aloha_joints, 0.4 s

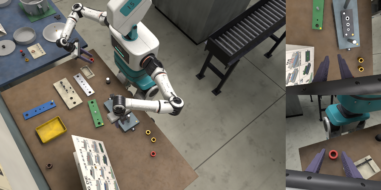R joints 63 70 -77 111 -62 97 -110, 247 -262 31, -60 33 -73, 49 87 0, 55. L joints 124 72 -107 107 -76 101 -55, 400 380 182, 0 0 -100, -100 -1 0, 29. Torso joints 354. Base. Camera 693 858 1453, -35 -38 -86, -80 59 7
[2.160, 1.259, -1.874, 1.865, -1.328, 1.767, -0.963, 0.23, 1.107, 1.222, -1.347, 1.933, -1.091, 1.699, -1.927, 0.43, 0.354, 0.000, 0.000, 0.000]

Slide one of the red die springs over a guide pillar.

[2.161, 1.259, -1.874, 1.865, -1.327, 1.768, -0.962, 0.23, 1.088, 1.220, -1.354, 1.933, -1.106, 1.679, -1.936, 0.15, 0.354, 0.000, 0.000, 0.000]
